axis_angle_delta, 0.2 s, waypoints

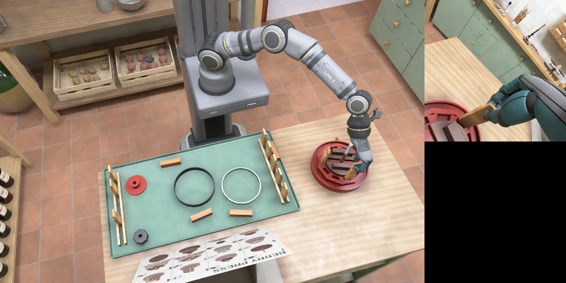R 560 346 148, 2 -2 -100, 100 -5 2, 3, tips 12 33 105, 18 49 105, 4 49 105. Base. Camera 943 -174 1128, -51 8 -85, 23 97 -5

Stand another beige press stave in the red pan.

position: -0.2 0.0 -0.2; rotation: 0.16 -0.14 -0.98 2.3; gripper: 0.0; thumb: 0.0 1.1 -0.4; index: 0.0 -0.6 -0.1; middle: 0.0 -0.6 -0.2
base: 0.0 -0.1 0.0
